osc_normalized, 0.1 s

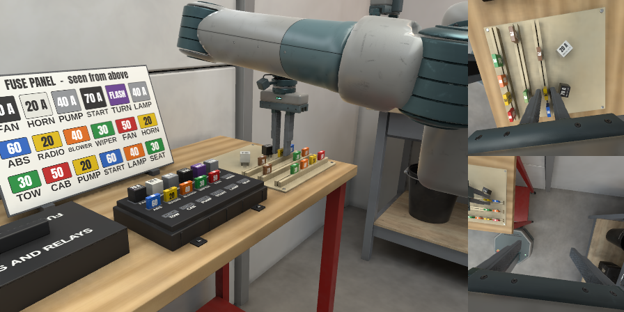R 412 -441 1155, 0 0 -100, 0 -100 0, 128. L 536 -105 897, 0 0 -100, 100 3 0, 25. Base. Camera -34 766 1212, 62 -72 -31, -76 -65 1

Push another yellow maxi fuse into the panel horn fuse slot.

[0.000, 0.000, 0.000, 0.000, 0.000, 0.000, -1.00, -0.002, 0.003, 0.003, 0.000, 0.000, 0.000, 1.00, 0.000, 0.000, 0.000]
